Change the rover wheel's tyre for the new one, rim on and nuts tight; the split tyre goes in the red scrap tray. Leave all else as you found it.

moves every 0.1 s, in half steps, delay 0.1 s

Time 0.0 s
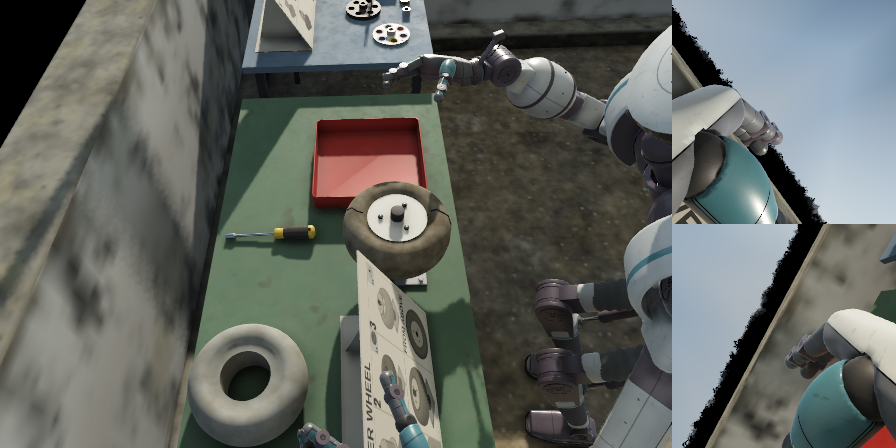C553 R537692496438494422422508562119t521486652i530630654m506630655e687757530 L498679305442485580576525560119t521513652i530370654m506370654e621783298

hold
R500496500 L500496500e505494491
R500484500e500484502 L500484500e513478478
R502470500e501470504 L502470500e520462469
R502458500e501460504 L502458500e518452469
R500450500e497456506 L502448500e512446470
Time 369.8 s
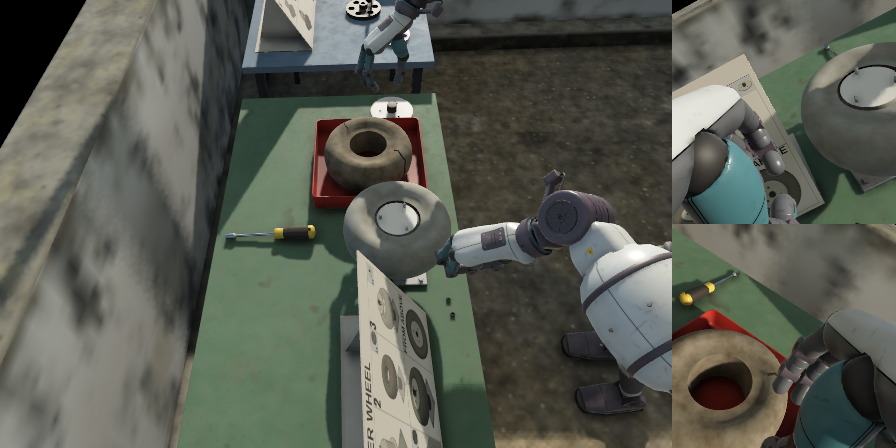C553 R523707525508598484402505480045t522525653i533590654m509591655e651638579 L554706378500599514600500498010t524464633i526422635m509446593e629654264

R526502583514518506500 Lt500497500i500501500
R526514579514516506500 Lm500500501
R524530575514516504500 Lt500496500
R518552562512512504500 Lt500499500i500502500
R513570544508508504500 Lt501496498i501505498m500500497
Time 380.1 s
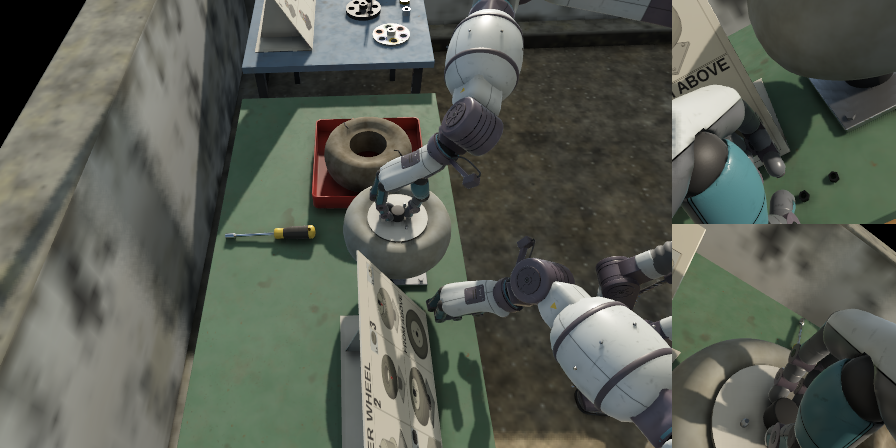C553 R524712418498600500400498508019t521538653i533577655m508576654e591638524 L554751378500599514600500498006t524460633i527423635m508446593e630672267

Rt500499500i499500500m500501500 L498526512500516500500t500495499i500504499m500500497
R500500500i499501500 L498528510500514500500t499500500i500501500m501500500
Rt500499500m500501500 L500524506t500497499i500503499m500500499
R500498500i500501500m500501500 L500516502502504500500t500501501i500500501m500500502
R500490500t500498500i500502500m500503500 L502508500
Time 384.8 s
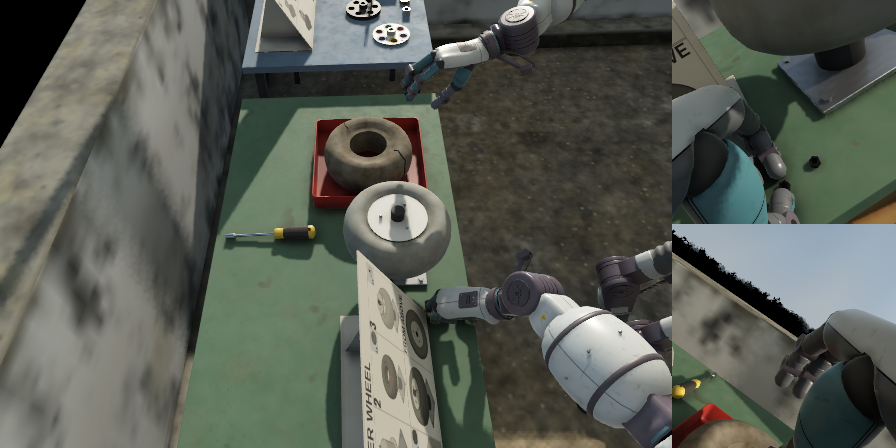C553 R543696491445582487420443481063t521515653i533602655m509596654e672643586 L554760380502599514599500485003t524459633i527425636m509446593e630675269

Rt500477498i491517498m501469451
Rt500485497i493512496m502486462
hold
Rm500499492
Ri500502500m500500497
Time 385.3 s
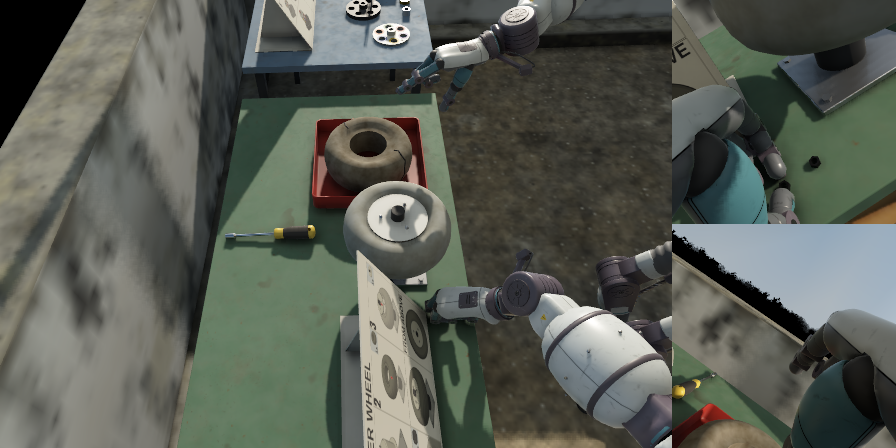C553 R543696491445582487420443481083t521487652i522627653m509555596e672643586 L554760380502599514599500485003t524459633i527425636m509446593e630675269

hold
Lt500499500i500501500
L500500502t500496500i500504500
Lt500494500i500505500
Li501505500
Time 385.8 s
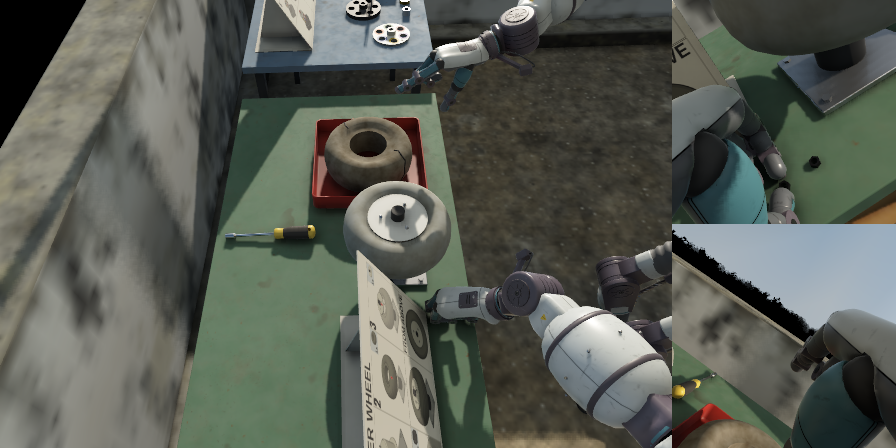C553 R543696491445582487420443481085t521486652i522629653m509555593e672643586 L554760381502599514599500485001t524458633i527426636m509446593e630676269

Lt500496500i501505500
Lt500500499i500502499
Lt500498498i500503498m500500497
Lm500500496
Lt501495498i501504498
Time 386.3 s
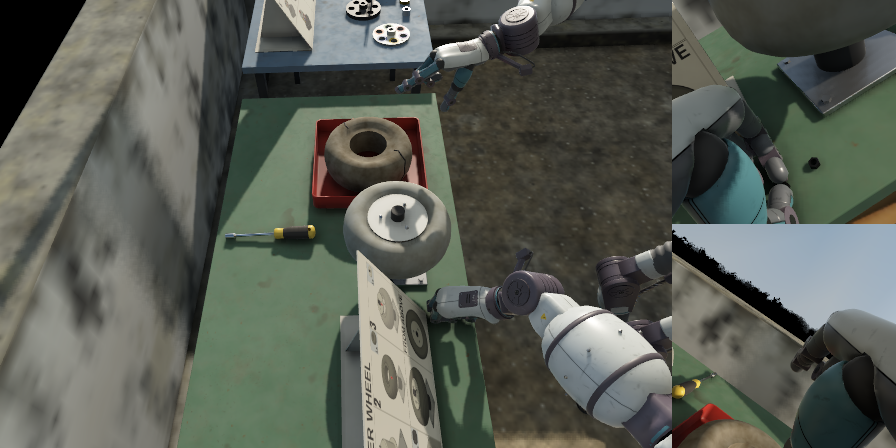C553 R543696491445582487420443481085t521486652i522629653m509555593e672643586 L554760381502599514599500485000t524455633i527430636m509446592e630675269

Li501505498m500500496
Lt501494498m500500496
Li501506497m500500496
hold
Rt501503501 Lt501493497i501507497m500500497
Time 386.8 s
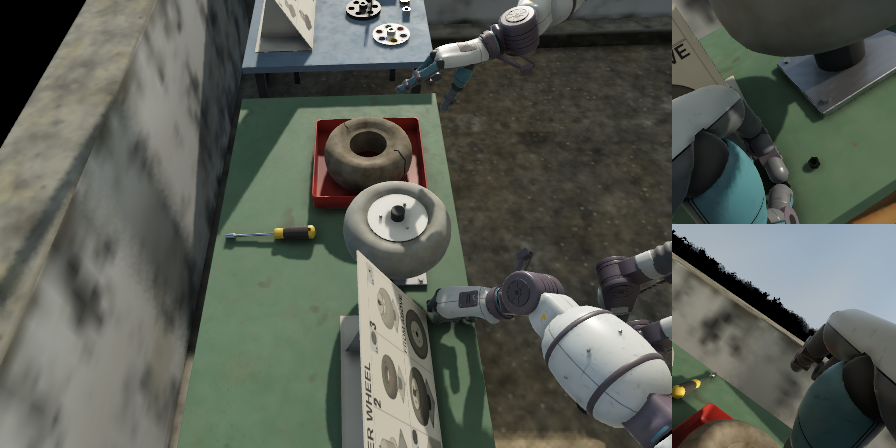C553 R543696491445582487420443481085t521486652i522629653m509555593e672643586 L554760381502599514599500485000t524454633i527430636m509446586e630675269

R502510496498504496500t500509502i499497501 L500496500
R508524490496512492500t500513502i499493502 L500488500t501492496i501508496m500500497
R513542482494522486500t500514501i500490502 L498478500t502491496m500499497
R517556474492530482500t500511500i500489501 L500470500i502509495m500499497
R521570457489536476500t500509500i500490500 L500460500
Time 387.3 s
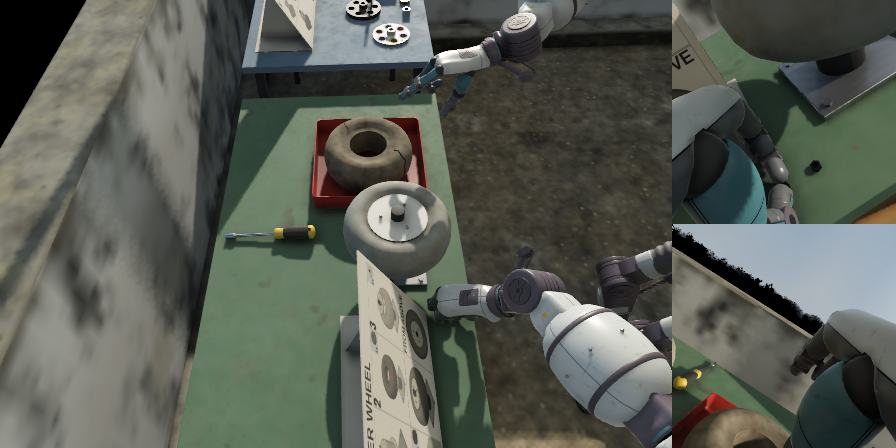C553 R545701489449585489415448490069t521499654i521623655m509555593e668644585 L554757381502599514599500485000t524454634i527430636m509445582e630675268

R522576439487544470500t500509500i500490500e385526457 L498450500
R522572421487548468500t500509497i500490500e358528438 L498434500500502500500
R521562407487548468500t501510490i500490496e348532420 L498418498500504500500m500499499e498456490
R519552397489546468500t502510486i501490492e349538404 L500404500e498452488
R515542394489544470500t502509483i502491487e359542392 L498390502500504498500e496450490
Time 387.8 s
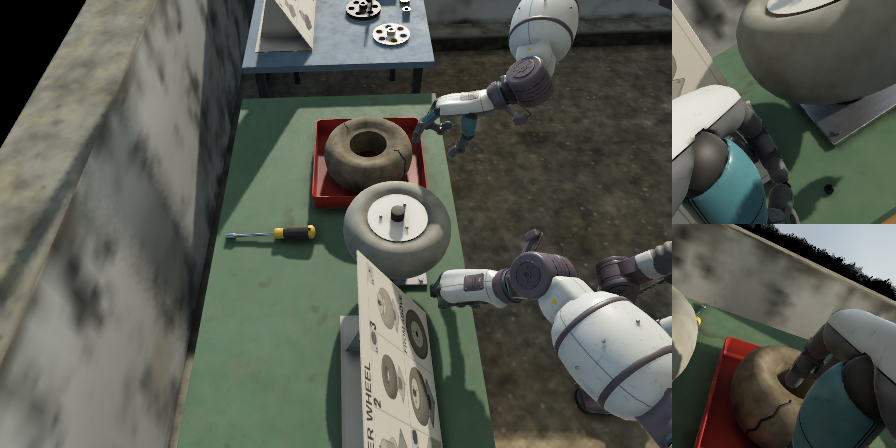C553 R551720472469595493409473532045t522514651i521605654m509555593e638652572 L554741381502599514599500484000t524454634i528430636m509444580e630667266

R515548400491538474500t502506488i503491484e379548391 L492384508500506498500e492452496
R512558410493534476500t501507493i503491488e405552399 L480382517500508500500e478452505
R508570430494526482500t500508498i502491494e436554418 L463394535500512500500
R505574454496518488500t500510500i501491499e464552443 L443414552500518498500
R503570478498510492500t500507500i501490500e483542464 L428440568500522498500
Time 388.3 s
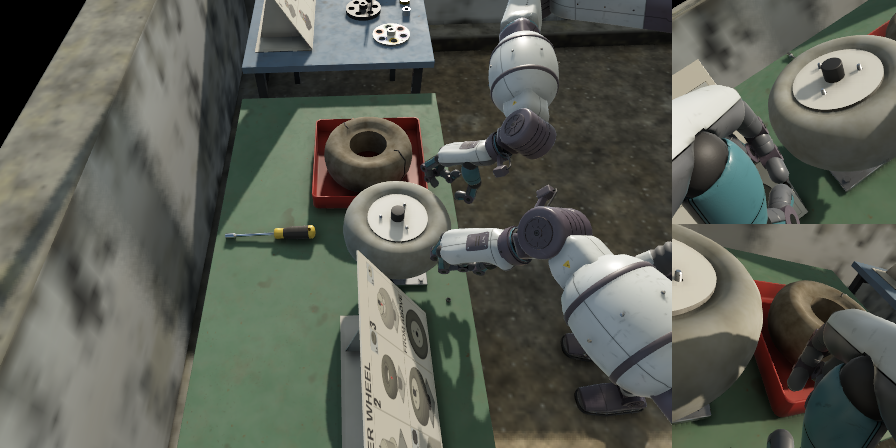C553 R556735447488599490422496562024t524527633i525589635m509555593e610665547 L550711384502599514597501478000t525454634i528430636m509444579e625655266

R502560490i500495500e496530482 L416468578500522500500
R500548496t500504500i501495500e500522488 L412490582500522500500
R498534498t500506500i501496500 L412500580502522500500
R502522500t500500499i501494498m500500498 L420508572502520502500
Rt500497500i500499500m500499500 L428508564502516502500
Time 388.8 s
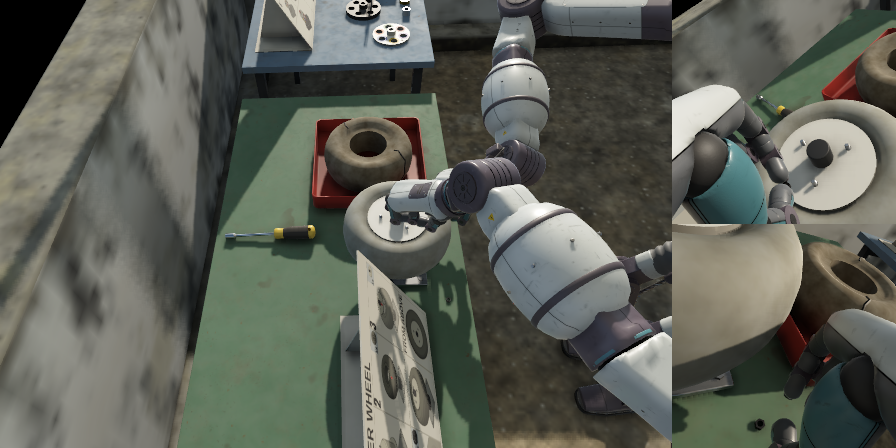C553 R556751444491599490425500566010t524536634i526579636m509555593e608673541 L528703405507599512590499457000t525454634i528430636m509444579e604653286

Rt500499500i499500500m500499500 L443518552500514502500
R500498500t500503500i500501501m500500501 L459532537500510502500
Rt500505500 L477538521e487516524
Rt500506498i501494498m500500498 L490534506e498512506
Rt501510496i502489495m500499496 L498522500502500502500e502508498
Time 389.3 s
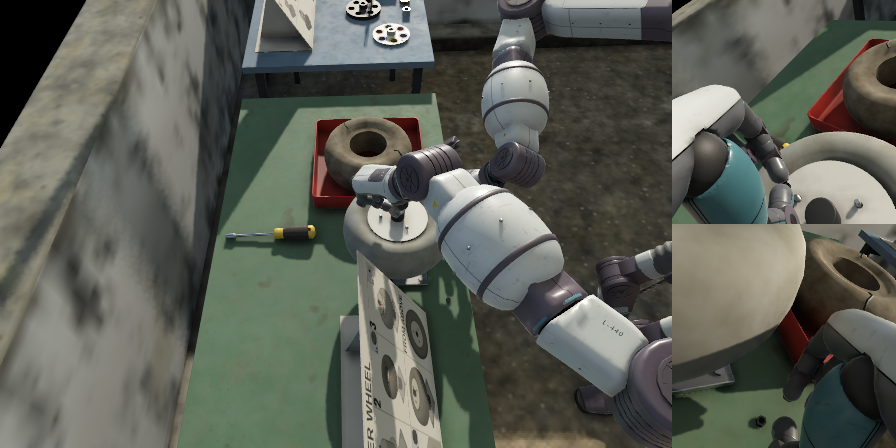C553 R556752444491599490425500566007t524538633i527577635m509554593e608674541 L514709418509599511585499447000t525454634i528430636m509444579e594656300

Rt500500499i500499500m499500500 Le502506498
Rt500497501i499505502m500500502 L500502500500500502500
L500500500
hold
Le498488500
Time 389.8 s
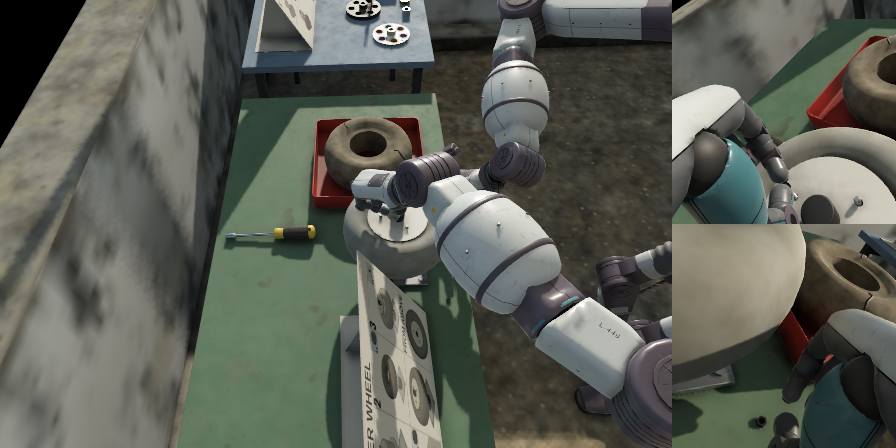C553 R556751444491599490424500566004t525540632i527576635m509554593e608674541 L514712418508599512585500447000t525454634i528430636m509444579e594657300

Le496466498
Le494452498
Le494450500
Le494450502
Le496450502
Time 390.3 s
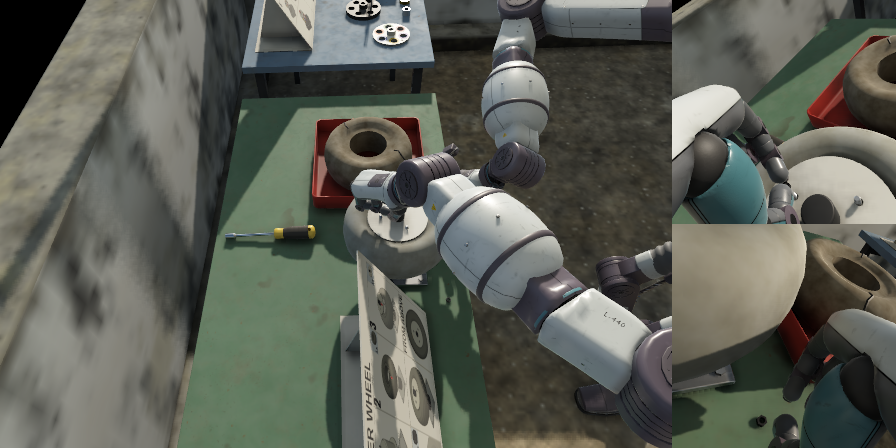C553 R556751444491599490424500566005t525539633i526577635m509554593e608674541 L514712418507599512585500447000t525454634i528430636m509444579e593649300

hold
hold
hold
hold
L500508500
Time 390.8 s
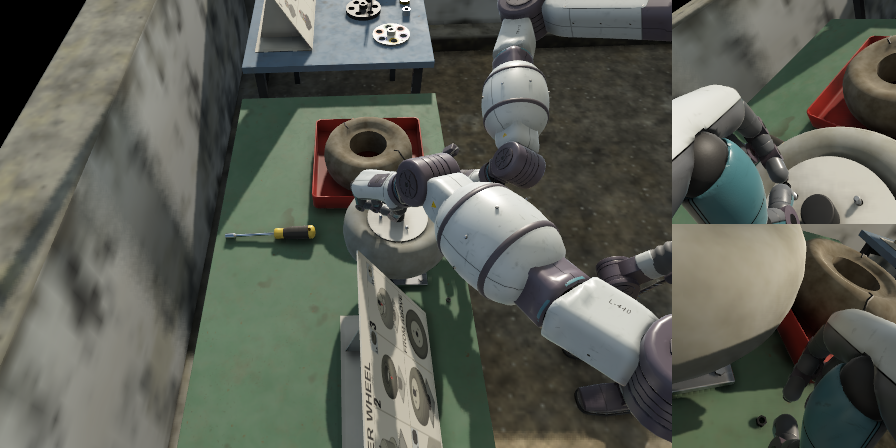C553 R556751444491599490424500566005t525539633i526577635m509554593e608674541 L514712418507599512585500447000t525454634i528430636m509444579e592642300

L500516500e500500500
L502516502
L500510502
hold
L500502498
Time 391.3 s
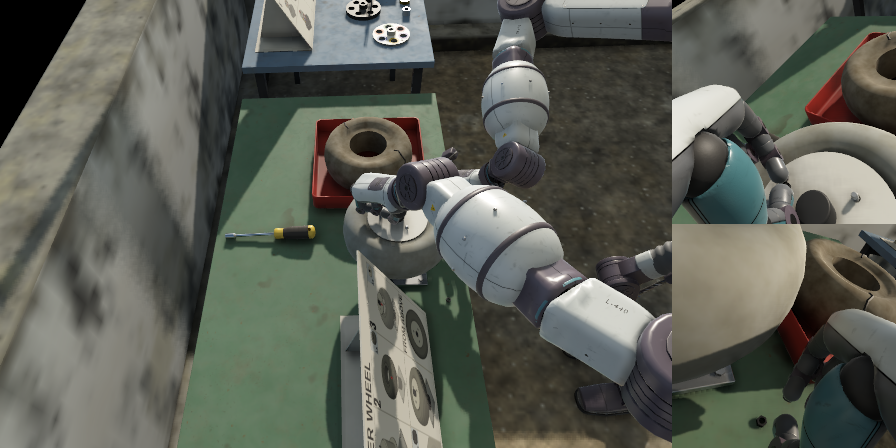C553 R556751444491599490424500566005t525539633i526577635m509554593e608674541 L514714418508599512585500447000t525454634i528430636m509444579e592643301

hold
hold
hold
L500502500
L500504500
L500504500
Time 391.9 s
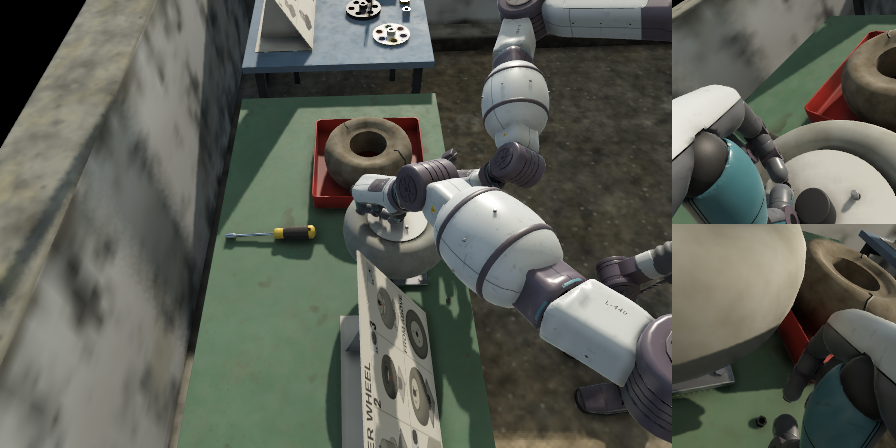C553 R556751444491599490424500566005t525539633i526577635m509554593e608674541 L514715418508599512585500447000t525454634i528430636m509444579e592643300

L500504500
L500504500
L500504500
L500500500
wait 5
L500500500500504500500
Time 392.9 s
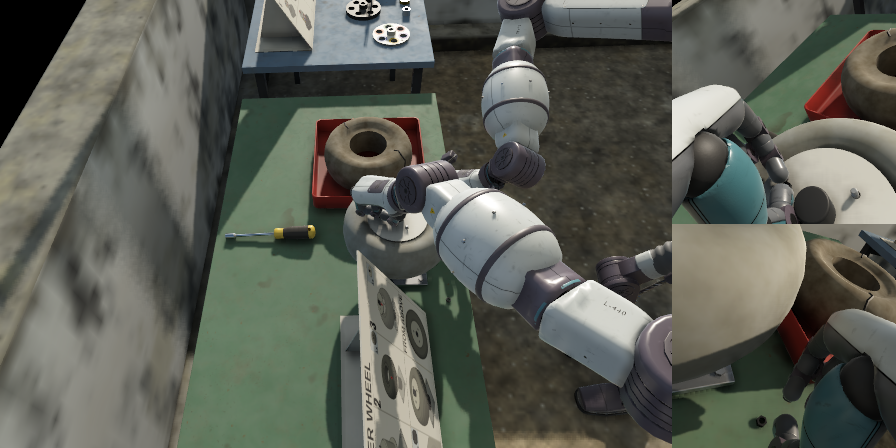C553 R556751444491599490424500566005t525539633i526577635m509554593e608674541 L514716418508599512585500447000t525454634i528430636m509444579e592644301

L500500502500524500500e498488502
L498500502500546500500t501490495
L498502504500556500500
L498502504502558500500e490522518
L498502504502558500500
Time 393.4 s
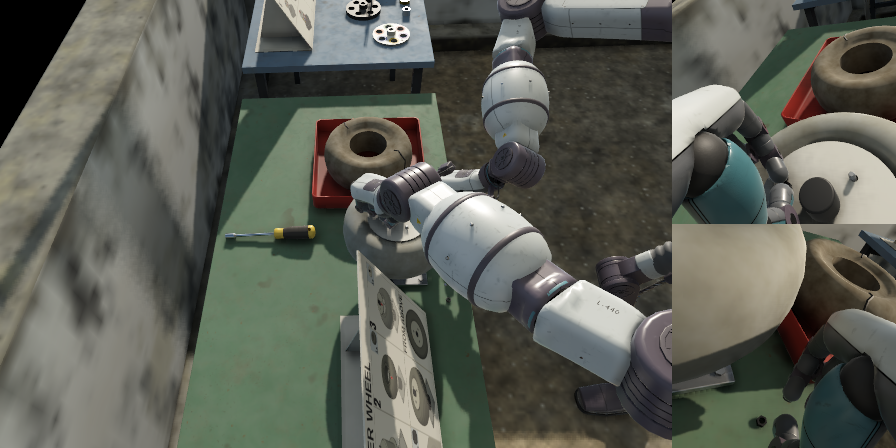C553 R556751444491599490424500566005t525539633i526577635m509554593e608674541 L514716418510599509566500425000t525454634i527430636m509444579e591644302

L500502506500560500500e481532539
L500502506500562500500
L500502506500570498500
L500502508498580498500e466526587
L502502508498590500500e459510609
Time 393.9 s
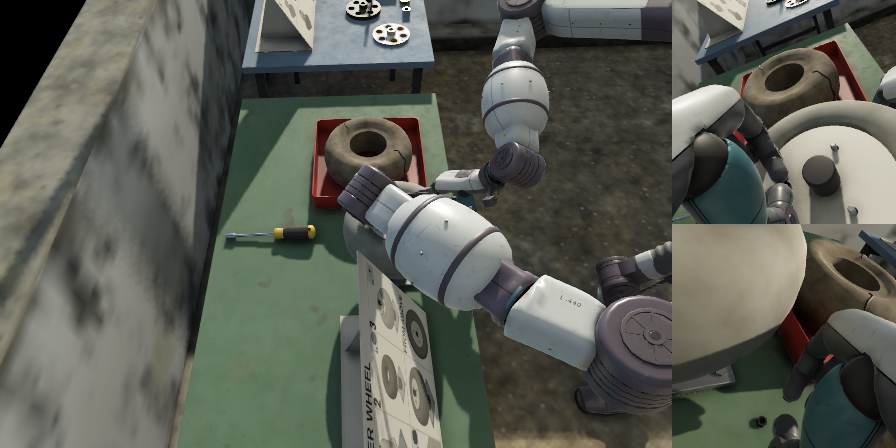C553 R556751444491599490424500566005t525539633i526577635m509554593e608674541 L513716419513599502513501401000t524454634i527430636m509444579e586653314

L504502508498600500500e458502629
L506504508498604498500e460496645
L506504508496606498500e470488651
L508502508496586500500e479486623
L506502504496544500500
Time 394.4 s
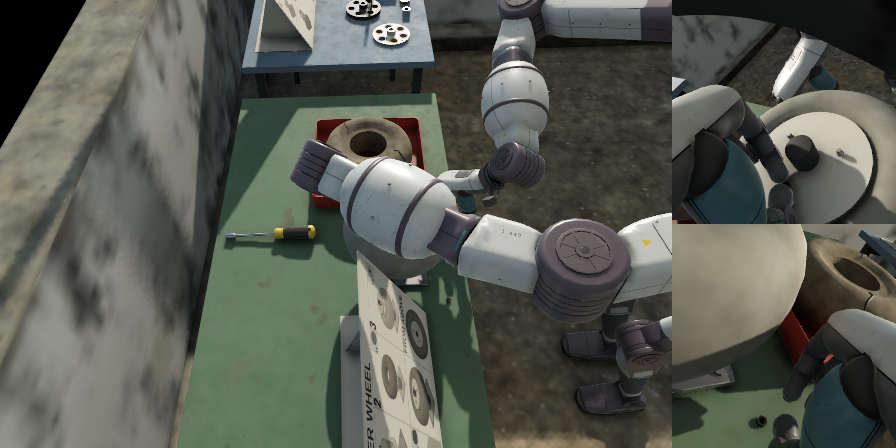C553 R556752444491599490425500566005t525539633i526577635m509554593e608674541 L514716420509599492428501430000t524454634i528430636m509444579e576654347

hold
hold
L502502500496500500500
hold
hold
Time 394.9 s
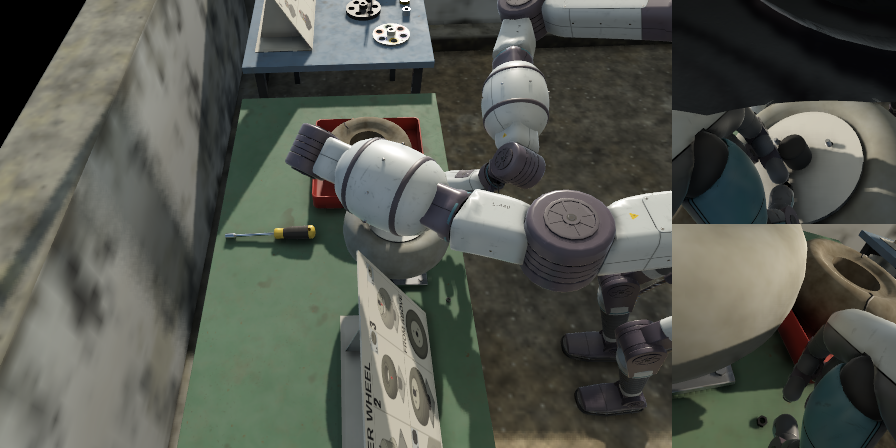C553 R556751444491599490424500566005t525539633i526577635m509554593e608674541 L514716421508599489416501446000t524455634i528431636m509444579e575652355

Lt501494497i501505497
L502502498498492500500t500499500i500501500
L500502496498456500500t500501500i500499500
L498504494498416500500e519512385
L498504490500396500500t500501499i499497500
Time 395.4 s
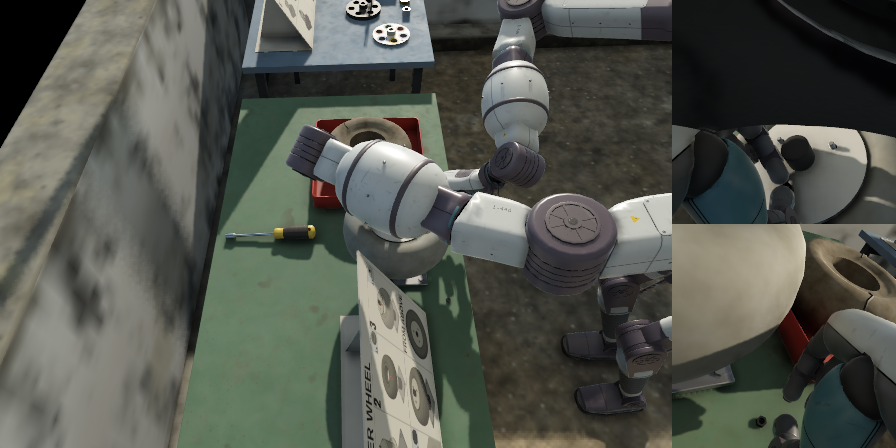C553 R556751444491599490424500566005t525539633i526577635m509554593e608674541 L514716421509599489424500435000t524456634i528432636m509444579e576653351

L498500490502392502500i500498500e538506349
L500500492502396502500t501503500i500497500e544494359
L500498494502400502500i500497500e545474377
L500498494504412502500t500501500m500500501e539460403
L502498494504428502500t500499500m500501506
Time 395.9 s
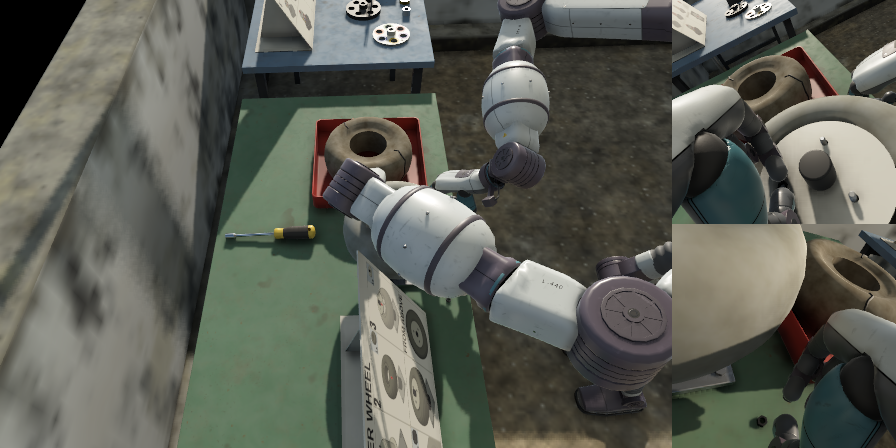C553 R556751444491599490424500566005t525539633i526577635m509554593e608674541 L514717420514599499509498400003t525459634i527428636m509444579e585651316

L502500496504436502500m500500507
L502502496502440502500m500500507e517450464
L502498496502442502500m500500507
L502498498502446502500m500501506
L504500498500446502500m500501505e510490484
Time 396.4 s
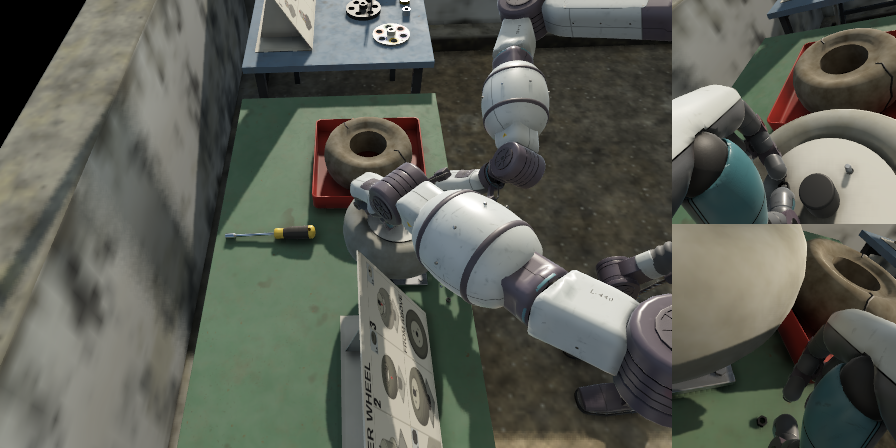C553 R556751444491599490424500566005t525539633i526577635m509554593e608674541 L514717419511599508565499424002t525458634i527426636m509444588e590638304

L502500498500454502500e508518486
L500502498500476502500
hold
hold
hold
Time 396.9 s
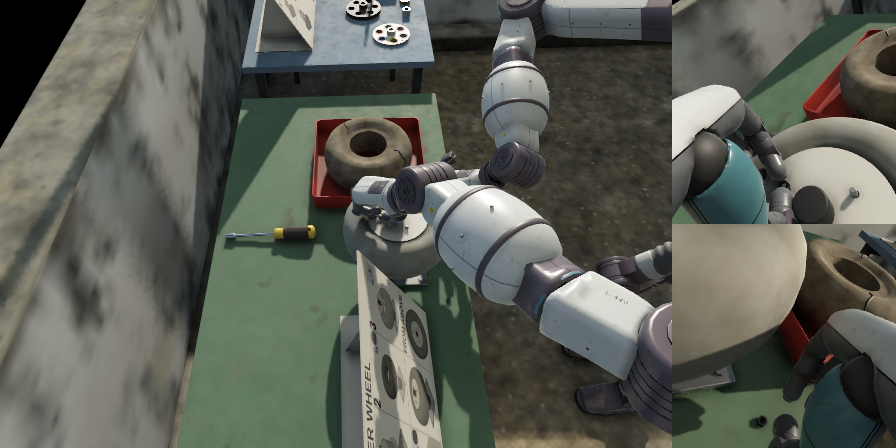C553 R556751444491599490424500566005t525539633i526577635m509554593e608674541 L514717418508599512585500447001t524458634i527426636m509445593e591638302

Lt500499499
Lt500498499i500501500
Lt500495500i500505500
hold
Lt500496500i500505500
Lt500500499i500501499
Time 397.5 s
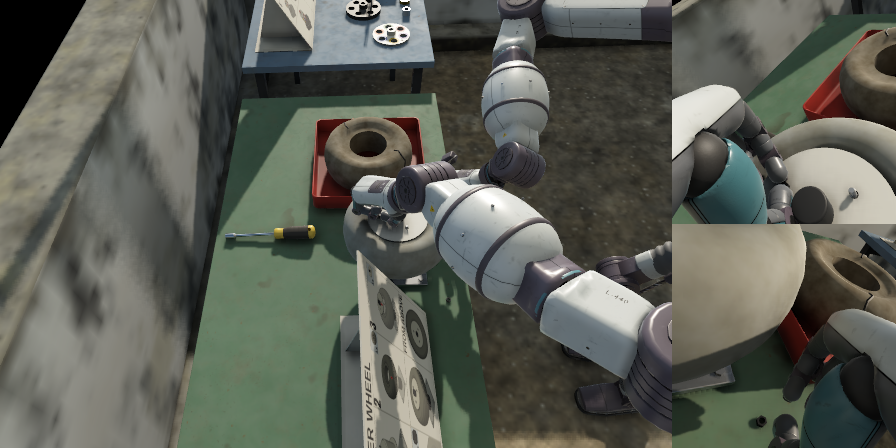C553 R556751444491599490424500566005t525539633i526577635m509554593e608674541 L514716419507599512585500447000t524455634i527430636m509445593e591638302

L500502500t501497498i501503498m500500498
Lm500500497
L500500500500502500500t501496498i501504498m500501496
Li501505498m500500496
Lt501495498m500500496
L500502500500502500500i501506498m500500497
L500502500500520500500t501494497i501506497m500500497e498492504
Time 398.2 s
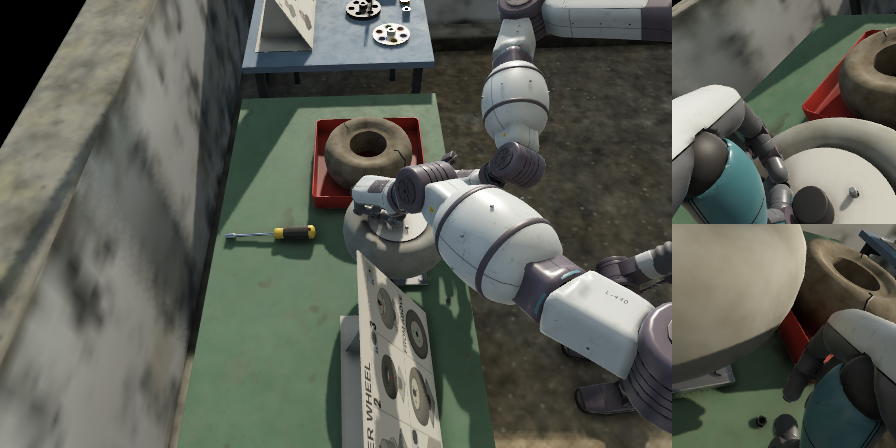C553 R556751444491599490424500566005t525539633i526577635m509554593e608674541 L514716419507599512584500446000t524455633i528430636m509445587e591638302

L500502502500540500500
L498502504500552500500t501493497i501507496m500500497
L498502504502556500500e490526516
L500502504502558500500t501492496i501508495m500499498
L500502504500560500500
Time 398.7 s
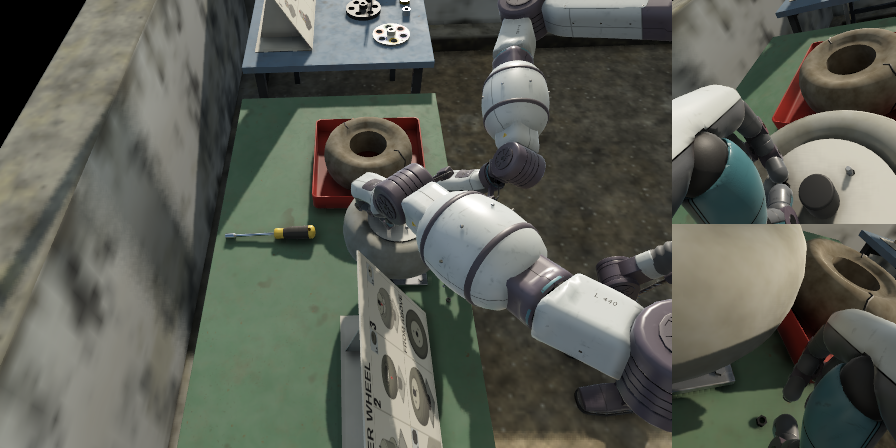C553 R556751444491599490424500566005t525539633i526577635m509554593e608674541 L514716419511599508559500420000t524454633i527430636m509446583e590641304

L500502504500562498500t501491495i501509495m500499498e479542545
L500502506500570498500
L500502506498580500500t502490495i502510495m500500497
L502502506498590500500e461520603
L502504506498598498500
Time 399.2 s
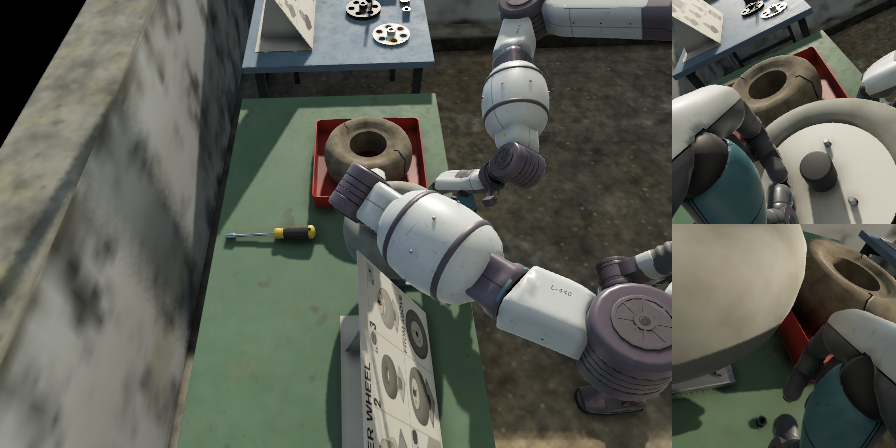C553 R556751444491599490424500566005t525539633i526577635m509554593e608673541 L514716419513599500499500400000t524454633i527430636m509444580e584652318

L504504508498604498500e462498643
L506504506498606500500e468488647
L506502506496590500500
L504502504494548500500
L502502500494514500500
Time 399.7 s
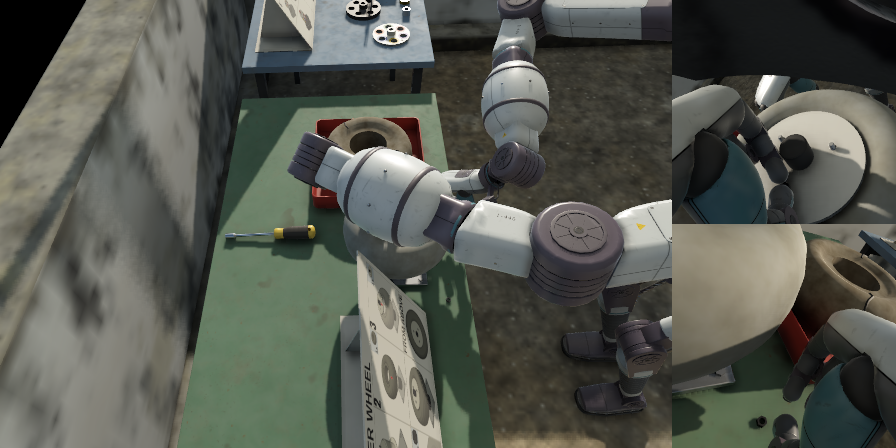C553 R556751444491599490424500566005t525539633i526577635m509554593e608674541 L514716420508599491420501440000t524455633i527431635m509444579e576652351

L502502498496502500500
hold
Lt500493497i501505497
Lt500499500i500501500
L500504496498482500500t500501500i500499500
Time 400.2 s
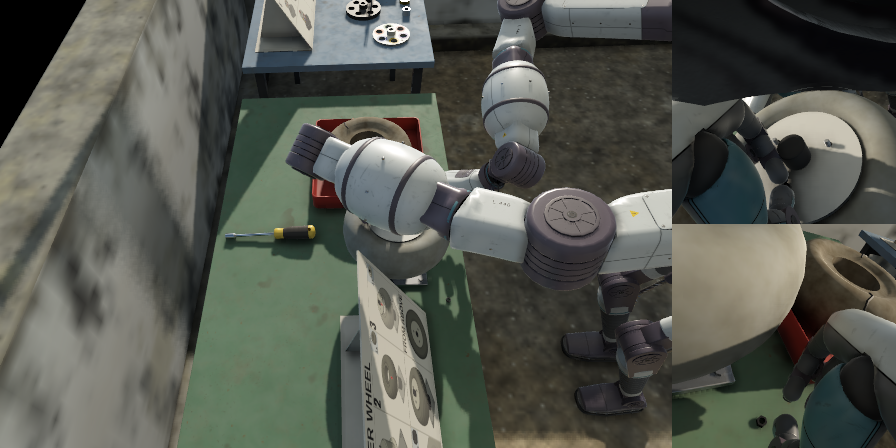C553 R556751444491599490424500566005t525539633i526577635m509554593e608674541 L514716421508599489416501446000t525456634i527432635m509444579e575652355

L498504496498442500500e510506424
L496504492498408502500t500501500i500498500
L496502488500394502500t500501500i500498500e532506351
L498500490502394502500t500503500i499497500e540496353
L500498492504400502500e542490369
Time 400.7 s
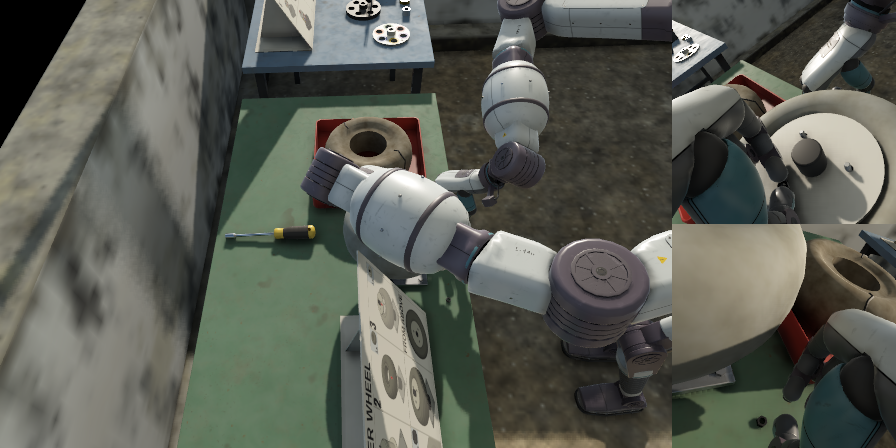C553 R556751444491599490424500566005t525539633i526577635m509554593e608674541 L514717420513599494469498405000t525457634i527429635m509444579e579653333

L500498494504406502500t500501500e541468389
L500496494504418502500t500499500e536452413
L502498494504430502500t500498500i500499500m500501506
L502500496504436502500m500502509e523448453
L502500496502440502500i500499500m500502509
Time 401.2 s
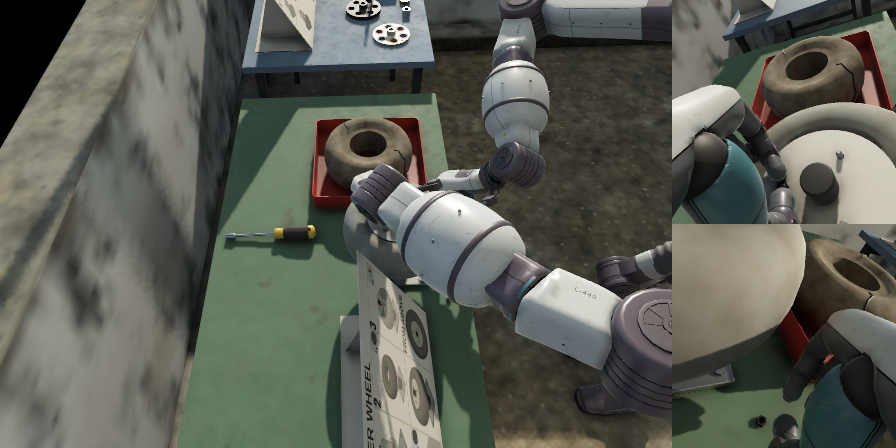C553 R556751444491599490424500566005t525539633i526577635m509554593e608674541 L514717419513599505544499410001t525458634i527427635m509445582e588643308

L502498496502446502500m500500507
L504498498502448502500m500499505
L502498498500448502500m500499504e506480492
L502498498500458502500e508512486
L500500498500476502500
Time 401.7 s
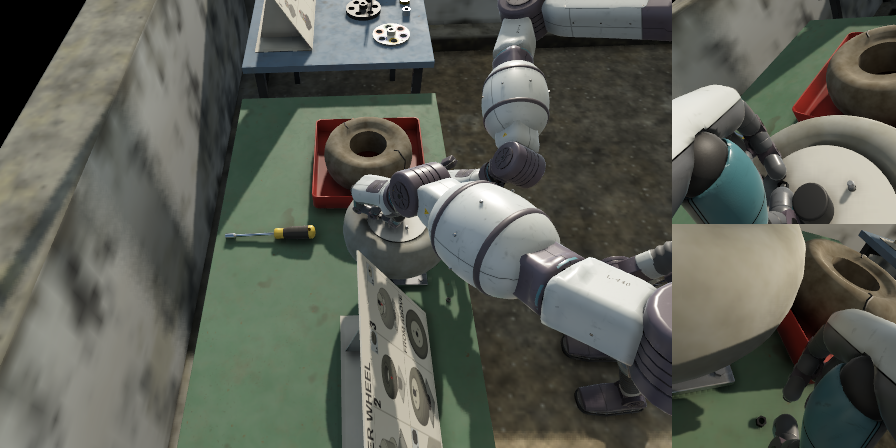C553 R556751444491599490424500566005t525539633i526577635m509554593e608674541 L514717419509599511579499439001t525458634i527426636m509446592e590631304

hold
L500500502
hold
hold
Lt500499500i500501500
L500500500500502500500t500495500i501505500
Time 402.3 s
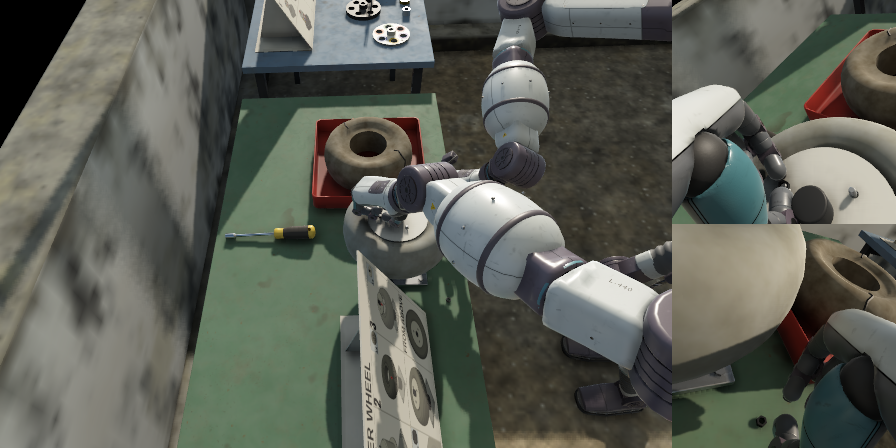C553 R556751444491599490424500566006t525539633i526577635m509554593e608674541 L514717418507599512585500447001t524457633i527426636m509446593e591633303

hold
Lt500495500i500505500
Lt500500499i500501499
L502502500500502500500t501497498i501504498m500500499
Lm500500497
